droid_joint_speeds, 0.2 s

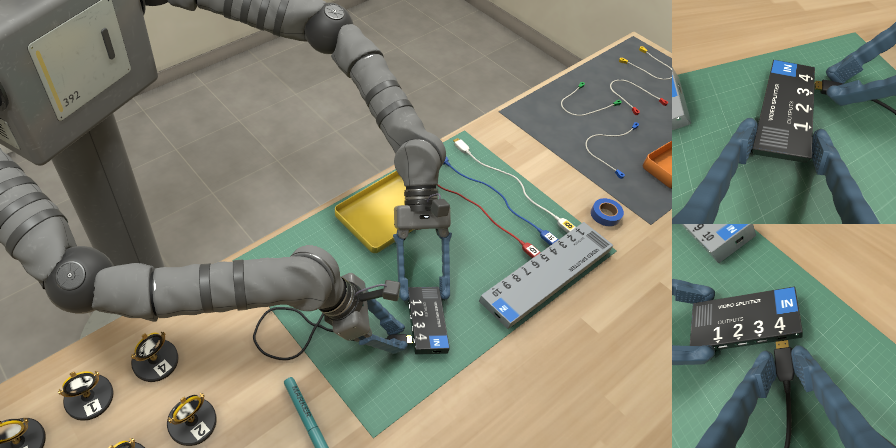R joints 67 14 -69 58 -136 62 -11, 773 -15 23, 49 36 -79, 59 -81 0, 18. L joints 75 28 -92 57 -71 37 -56, 771 100 22, 45 -62 -64, -81 -59 0, 59. Camera 958 -537 1013, -32 54 -78, 84 54 2

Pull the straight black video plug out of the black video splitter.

[0.02, -0.05, 0.01, -0.10, 0.03, -0.02, -0.05, 1.00, -0.01, -0.01, 0.00, -0.01, 0.00, 0.01, -0.03, 0.60]
